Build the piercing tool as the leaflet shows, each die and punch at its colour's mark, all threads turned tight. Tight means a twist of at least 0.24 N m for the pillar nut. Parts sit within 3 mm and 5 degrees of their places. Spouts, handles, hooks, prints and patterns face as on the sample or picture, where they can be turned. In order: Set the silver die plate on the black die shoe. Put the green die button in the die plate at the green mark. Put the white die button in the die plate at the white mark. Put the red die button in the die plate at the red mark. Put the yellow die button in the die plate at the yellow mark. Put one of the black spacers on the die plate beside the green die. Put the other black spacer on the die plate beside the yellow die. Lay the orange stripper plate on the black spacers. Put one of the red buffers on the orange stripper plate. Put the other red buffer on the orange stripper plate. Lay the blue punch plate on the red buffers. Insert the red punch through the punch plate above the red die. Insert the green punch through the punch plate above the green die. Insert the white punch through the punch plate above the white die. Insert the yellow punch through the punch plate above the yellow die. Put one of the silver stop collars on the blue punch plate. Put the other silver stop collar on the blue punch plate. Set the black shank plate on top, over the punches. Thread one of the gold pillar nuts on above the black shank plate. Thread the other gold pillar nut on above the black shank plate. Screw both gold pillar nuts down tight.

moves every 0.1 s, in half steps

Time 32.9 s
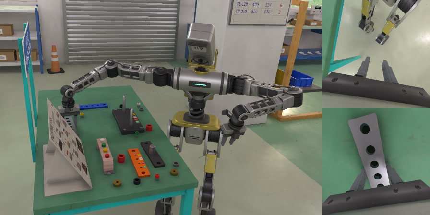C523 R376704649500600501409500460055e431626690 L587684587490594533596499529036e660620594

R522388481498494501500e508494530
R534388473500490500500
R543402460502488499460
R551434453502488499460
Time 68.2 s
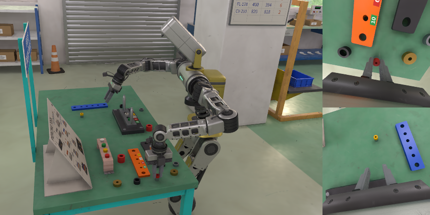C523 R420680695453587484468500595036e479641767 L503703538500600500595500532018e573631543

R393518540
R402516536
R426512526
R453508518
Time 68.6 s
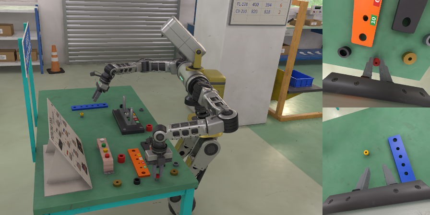C523 R399683703453587484468500595036e476641762 L503703538500600500595500532018e573631543

R479504508
R494502501
hold
hold
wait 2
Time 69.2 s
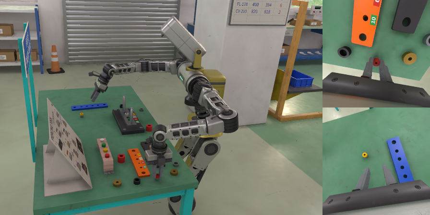C523 R397684703453587484468500595036e475641761 L503703538500600500595500532018e573631543

L499484503
L497464508
L489442532
L480430560
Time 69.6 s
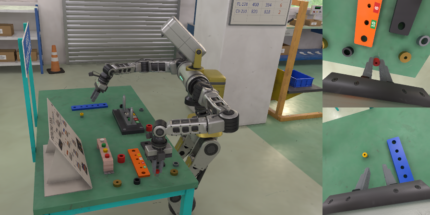C523 R397684703453587484468500595036e475641761 L502698539500600500595500532018e573631543

L470438590
L464454606
L461466614
R500500500498500501500 L462472616
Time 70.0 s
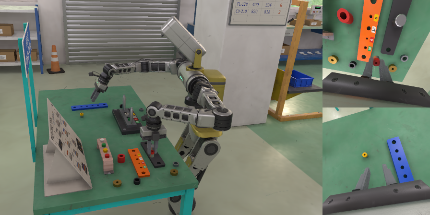C523 R397684703453587484468500595036e475641761 L494685562500600499595500532018e563628541

L463474617e411472498
L460472617e401462505
L460470617
L461470614
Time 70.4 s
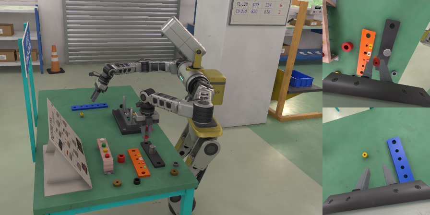C523 R397684703453587484468500595036e476642762 L486679587500600499595500532018e542621542

L462472616
L460472617e388458549
L460472617e391458563
L460472617e398460573
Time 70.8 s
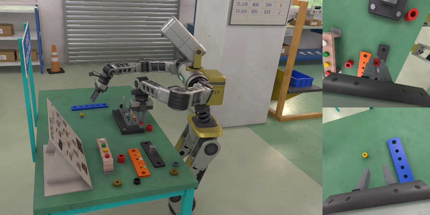C523 R397684703453587484468500595036e476641762 L478673612500600499595500532018e517612553

L460472617
L460470617
L462472616
L462474616
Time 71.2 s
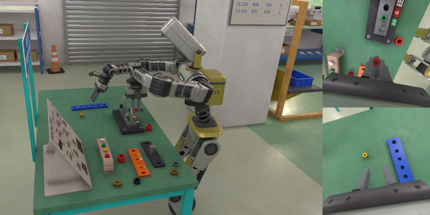C523 R397684703453587484468500595036e476641762 L470667637500600499595500532018e498606572

L460482617
L461500614e451494606
L467542598e458516593
L471580578e466536576
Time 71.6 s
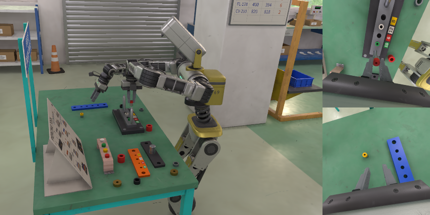C523 R397684703453587484468500595036e476641762 L462668661500600499595500532018e487606594

L476598560
L479596550
L486576536
L492550521
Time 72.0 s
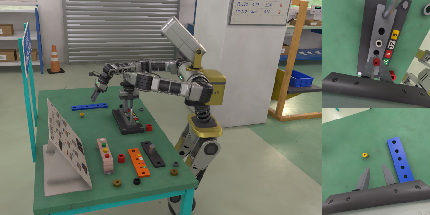C523 R397684703453587484468500595036e476641762 L458685672500600500595500532018e482616607

L497524508
hold
hold
hold
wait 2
